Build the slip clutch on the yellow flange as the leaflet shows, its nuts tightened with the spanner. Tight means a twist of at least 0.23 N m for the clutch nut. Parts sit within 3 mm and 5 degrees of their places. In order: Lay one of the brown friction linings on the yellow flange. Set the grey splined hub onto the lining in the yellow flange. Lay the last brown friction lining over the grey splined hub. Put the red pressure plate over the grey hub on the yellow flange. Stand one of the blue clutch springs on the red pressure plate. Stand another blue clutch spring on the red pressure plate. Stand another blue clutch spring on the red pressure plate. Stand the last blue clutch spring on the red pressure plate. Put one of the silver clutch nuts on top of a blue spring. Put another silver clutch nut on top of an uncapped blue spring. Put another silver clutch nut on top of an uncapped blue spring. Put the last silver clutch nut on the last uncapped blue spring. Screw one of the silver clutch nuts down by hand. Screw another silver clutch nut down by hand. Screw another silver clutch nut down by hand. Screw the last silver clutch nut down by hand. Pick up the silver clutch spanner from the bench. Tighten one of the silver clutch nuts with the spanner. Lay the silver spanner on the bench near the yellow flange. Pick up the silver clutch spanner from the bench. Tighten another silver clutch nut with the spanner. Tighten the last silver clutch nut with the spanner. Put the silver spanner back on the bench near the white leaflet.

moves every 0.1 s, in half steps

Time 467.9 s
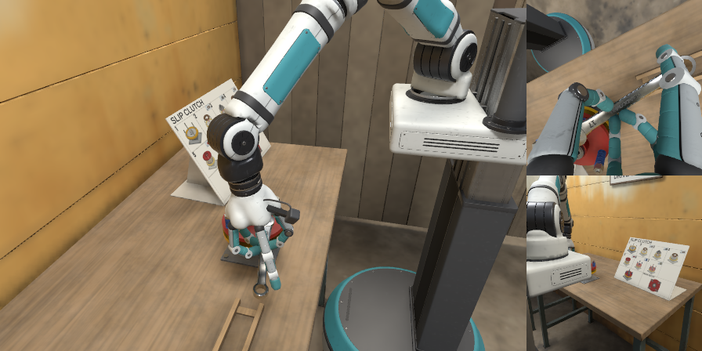C530 R494618380516599499402516511013t500484633i591471644m509512633r493512632l411471645e551496431

R471496507499536502500
R470496509500536504500
R469494511500536504500
R471494512499536502500
R472494514499536502500
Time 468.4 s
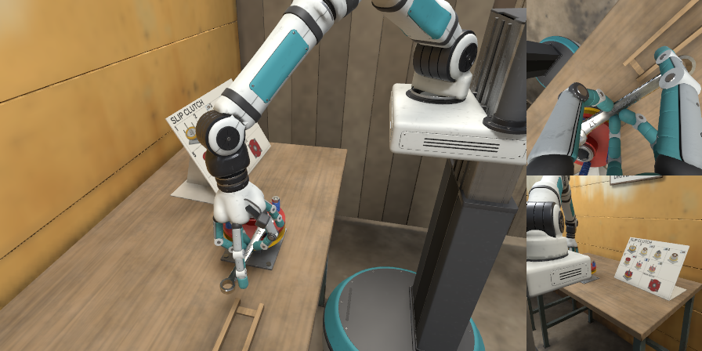C530 R488618382515599494411516542013t500484633i590471645m509512633r493512632l411471645e549498433

R474496515499534502500r502489494
R478496515499530502500
R483494514501522503500
R487494511501516503500
hold
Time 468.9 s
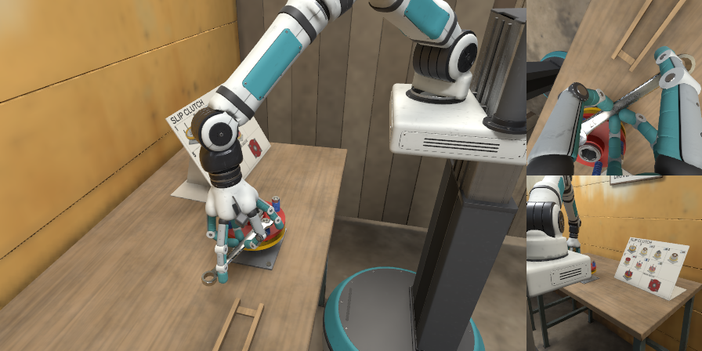C530 R484618384513599491421516559013t500484633i590471645m509511633r493511633l411471645e547498435

hold
hold
R492496507499504502500
R490496510499510502500
R487494511501514503500
R489494512501516503500m493487487r501490494
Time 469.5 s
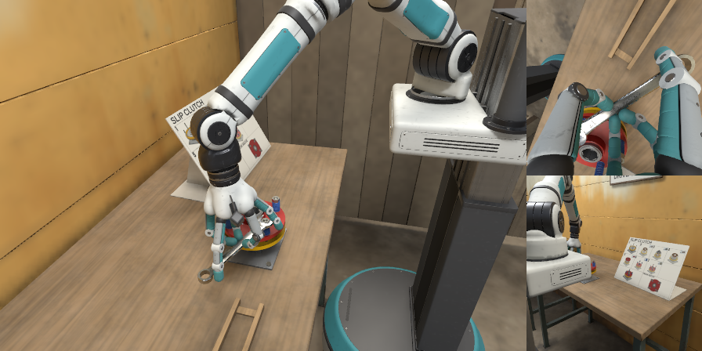C530 R483618385512599490424516564013t500484633i590471645m509511633r493511633l411471645e547498435

R489494512499516502500
R488496514499516502500
R488496514501516503500
R488494514501516503500
R488494514501514503500r500489495
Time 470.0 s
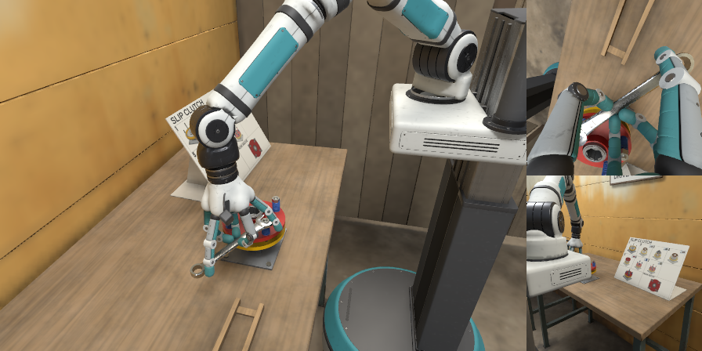C530 R481618386511599489434516573013t500484633i590471645m510511633r493511633l411471645e546497437

R488494514501514503500
R489494517499516502500
R489494517499516502500
R489496517502516501500
R490496515502516501500
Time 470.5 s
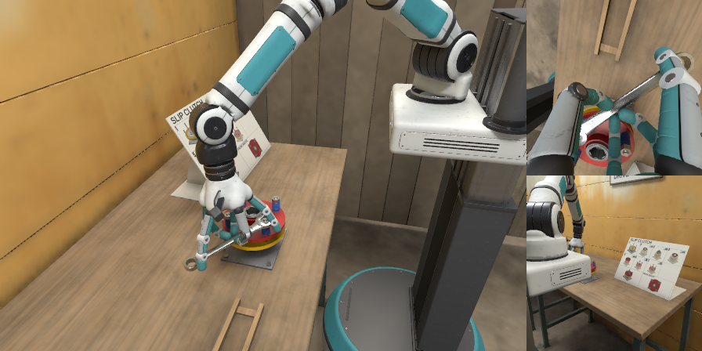C530 R479618388510599487443516581013t500483633i590471645m510510633r493511633l411471645e546497438

R491494516501516503500
R490494518501516503500t501518485r499490495
R490494518501516503500
R490496518501516503500
R492496519501516503500
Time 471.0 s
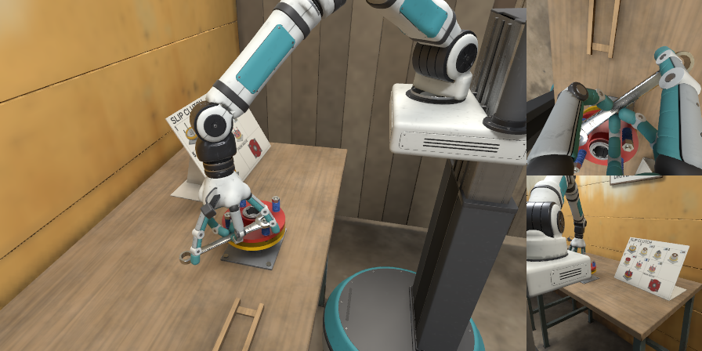C530 R478618390508599487454515588013t500483634i590471645m510510634r493511633l411471645e546496439

R491496520499516502500
R491494520500516500500
R492494519502516501500t501518485m492488486r498490496
R494496519501516503500
R494494519501516503500
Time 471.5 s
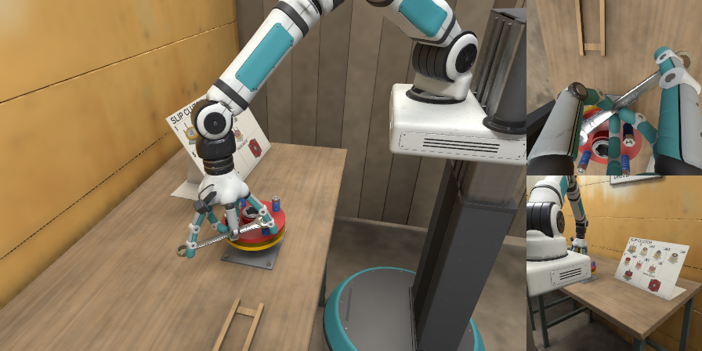C530 R477618393506599485466516593013t500483634i590471645m510510634r493511633l411471645e546495441

R494494519502516501500
R502498501500496500500
R504498497
Rt501518485m493487486r497489496
hold
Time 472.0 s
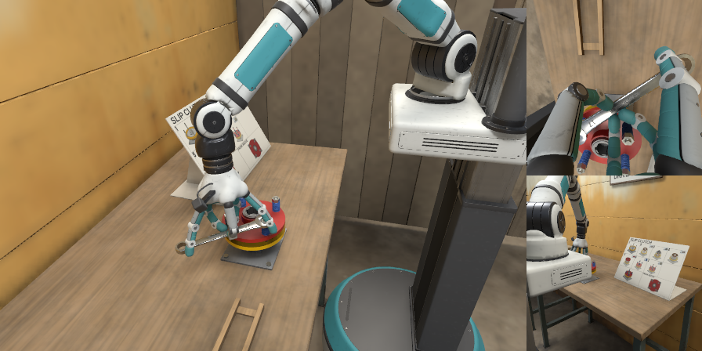C530 R476618393506599485467516593013t500484634i590471645m509511633r492511633l411471645e546495441

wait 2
Rt501516486i499500501m494488487r496491497
R504496502499502502500t501514488m495490489r496493498
Rt501512490m496492491r496495499
R502498501497500501500t501510492m497493492r497497499
R501498498497490501500t501509493m497494493
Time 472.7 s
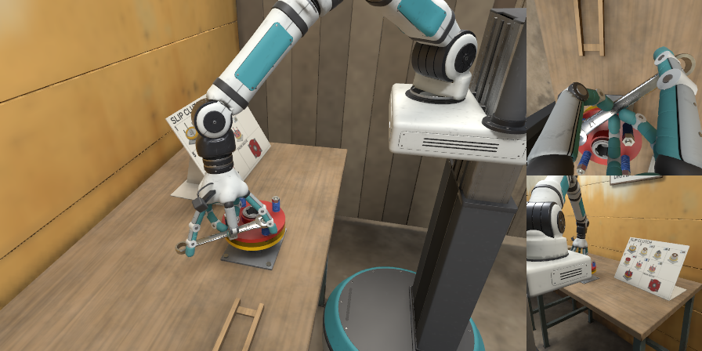C530 R476618393506598484466517592014t500484633i589471645m509511633r492511633l411471645e546495441

R500498496498482499500t501508495m498494495r498497500
R500498496498486499500t500507495m498495495r498498500
R497498496m499495496
R496496495t500506495r499499500
R496496495i501499499m500496497l499500500
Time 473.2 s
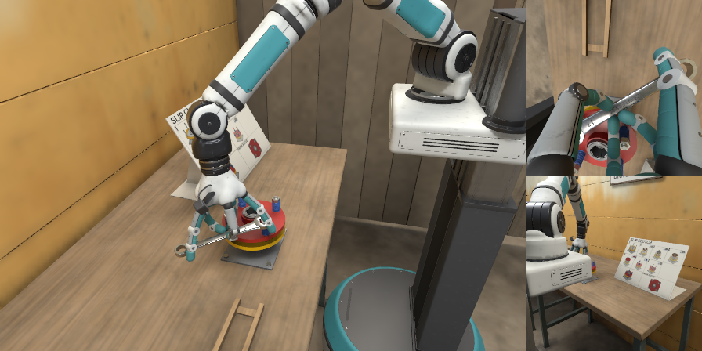C530 R476618392508598484458518589014t500484633i589471645m508512632r490511632l411470645e545497441

R494496494i502499499l498500499
R492496493i503499498m500496498l497500499
R494496494i503499498
R496498495i503499498l497499499
hold
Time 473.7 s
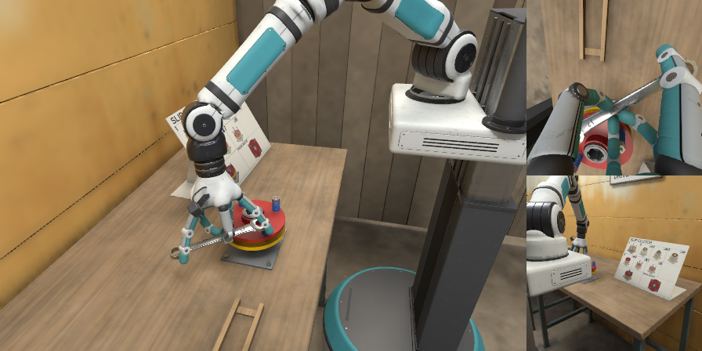C530 R473618390508598483458518589014t500484633i592470643m508512632r490511632l407470643e544499440

Ri502499499m501496498
Rl499500499
Ri502500499
hold
R500496500497500501500
R497496496
R496496495498500499500
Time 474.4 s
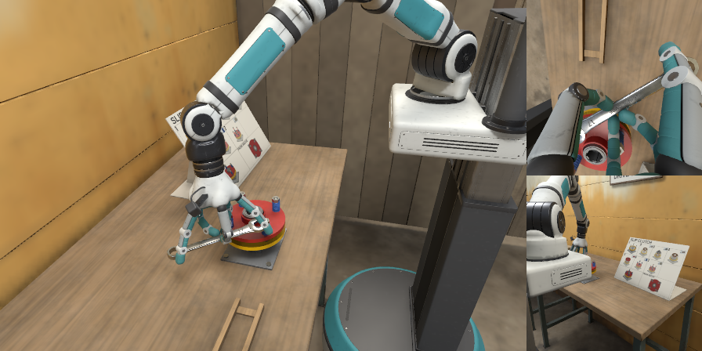C530 R473618389508598482459519589014t500484633i595469642m509512632r491512633l405469642e543499440

R496494495
R496490495
R497486496
R499484497
R501482498500498500500
